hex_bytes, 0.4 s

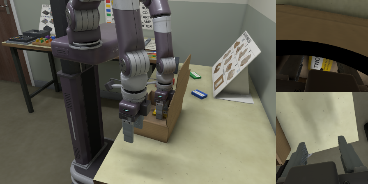R -8 418 500, 0 100 1, -41 1 -91, 60. L 114 532 768, 0 100 0, -42 0 -91, 63. Base. Camera 549, 1 49 87, 100 -1 0

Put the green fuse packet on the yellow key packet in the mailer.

8007FF7FF8008008005CF7E07774147FE80283A554800800800
